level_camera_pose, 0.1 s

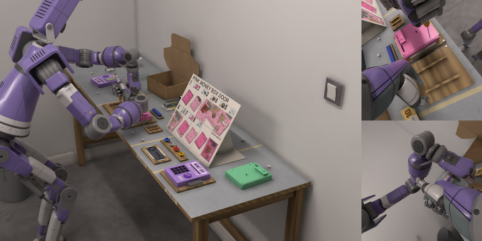R -373 956 2338, -99 -4 11, 11 -9 99, 0, tips 66 95 80, 23 44 59, 5 42 51, -12 41 48. L -282 1054 2502, -30 82 49, -43 -57 70, 18, tips 15 -24 124, 15 -70 125, 7 -43 74, -10 -40 66. Base. Camera 1122, 0 44 90, 100 0 0
R407739835401496511511491599000t500500500i500500500m500500500r500500500 L430763876470582549457443570018t500500500i500500500m500500500r500500500 B500500500

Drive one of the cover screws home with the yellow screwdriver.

R406739835401496511511491599000t499501500i500504497m500504502r500503499 Li500501500r500500499
